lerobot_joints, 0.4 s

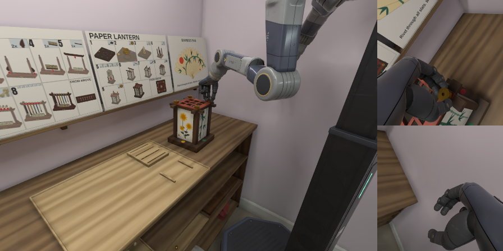R joints -97 76 139 132 -24 -33 -30, 303 -199 328, 0 0 -100, 83 -56 0, 34, tips 15 23 125, 24 71 126, 6 71 125, -10 40 67, -21 39 60. L joints 47 -2 -60 95 -7 -58 8, 454 113 231, -1 0 -100, -99 11 1, 16, tips 18 -30 124, 24 -63 125, 6 -60 124, -9 -40 59, -21 -41 54. Torso joints 835. Base. Camera -255 693 498, 76 -49 -41, -53 -85 3
{"right_j1.pos": -96.7, "right_j2.pos": 75.8, "right_j3.pos": 139.2, "right_j4.pos": 131.6, "right_j5.pos": -24.1, "right_j6.pos": -32.9, "right_j7.pos": -30.3, "right_grip.pos": 35, "right_thumb_x.pos": 14.9, "right_thumb_y.pos": 22.6, "right_thumb_z.pos": 124.6, "right_index_x.pos": 23.8, "right_index_y.pos": 71.3, "right_index_z.pos": 125.5, "right_middle_x.pos": 6.3, "right_middle_y.pos": 71.2, "right_middle_z.pos": 125.1, "right_ring_x.pos": -9.8, "right_ring_y.pos": 40.2, "right_ring_z.pos": 66.6, "right_little_x.pos": -21.2, "right_little_y.pos": 39.2, "right_little_z.pos": 59.9, "left_j1.pos": 46.7, "left_j2.pos": -2.1, "left_j3.pos": -59.9, "left_j4.pos": 95.4, "left_j5.pos": -6.6, "left_j6.pos": -57.9, "left_j7.pos": 7.8, "left_grip.pos": 17, "left_thumb_x.pos": 18.2, "left_thumb_y.pos": -30.0, "left_thumb_z.pos": 124.0, "left_index_x.pos": 23.7, "left_index_y.pos": -62.8, "left_index_z.pos": 125.4, "left_middle_x.pos": 5.7, "left_middle_y.pos": -59.5, "left_middle_z.pos": 124.5, "left_ring_x.pos": -9.5, "left_ring_y.pos": -39.8, "left_ring_z.pos": 58.8, "left_little_x.pos": -21.4, "left_little_y.pos": -40.6, "left_little_z.pos": 53.6, "t1.pos": 835.5, "forward.pos": 0.0, "left.pos": 0.0, "turn_left.pos": 0.0}

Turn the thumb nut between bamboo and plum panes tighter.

{"right_j1.pos": -96.8, "right_j2.pos": 75.7, "right_j3.pos": 139.3, "right_j4.pos": 131.7, "right_j5.pos": -23.9, "right_j6.pos": -33.0, "right_j7.pos": -30.3, "right_grip.pos": 35, "right_thumb_x.pos": 15.0, "right_thumb_y.pos": 22.8, "right_thumb_z.pos": 124.6, "right_index_x.pos": 23.7, "right_index_y.pos": 70.9, "right_index_z.pos": 125.5, "right_middle_x.pos": 6.3, "right_middle_y.pos": 70.7, "right_middle_z.pos": 125.0, "right_ring_x.pos": -9.9, "right_ring_y.pos": 41.1, "right_ring_z.pos": 66.1, "right_little_x.pos": -21.3, "right_little_y.pos": 39.1, "right_little_z.pos": 59.7, "left_j1.pos": 47.9, "left_j2.pos": 0.4, "left_j3.pos": -55.4, "left_j4.pos": 94.1, "left_j5.pos": 13.2, "left_j6.pos": -59.1, "left_j7.pos": -21.5, "left_grip.pos": 0, "left_thumb_x.pos": 16.2, "left_thumb_y.pos": -59.7, "left_thumb_z.pos": 111.8, "left_index_x.pos": 20.7, "left_index_y.pos": -44.5, "left_index_z.pos": 118.6, "left_middle_x.pos": 5.4, "left_middle_y.pos": -48.7, "left_middle_z.pos": 119.4, "left_ring_x.pos": -9.5, "left_ring_y.pos": -40.8, "left_ring_z.pos": 57.2, "left_little_x.pos": -21.4, "left_little_y.pos": -41.8, "left_little_z.pos": 51.2, "t1.pos": 835.4, "forward.pos": 0.0, "left.pos": 0.0, "turn_left.pos": 0.0}
